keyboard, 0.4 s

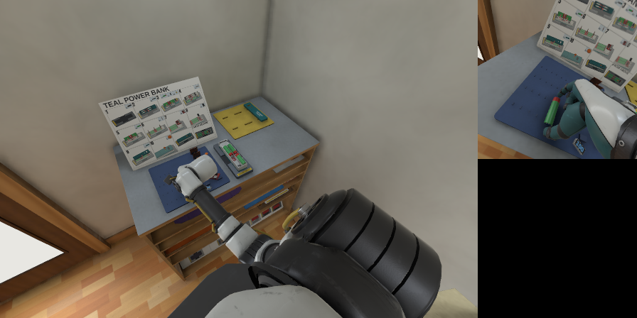R -213 677 453, -17 98 -11, -53 0 85, 50, tips 15 2 125, 15 92 125, 6 44 74, -10 40 66, -22 39 60. Base. Head -46 48. Camera 1523, 0 75 67, 100 0 0

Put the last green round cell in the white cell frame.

> x9 thumb 0 7 0 index 0 -9 0
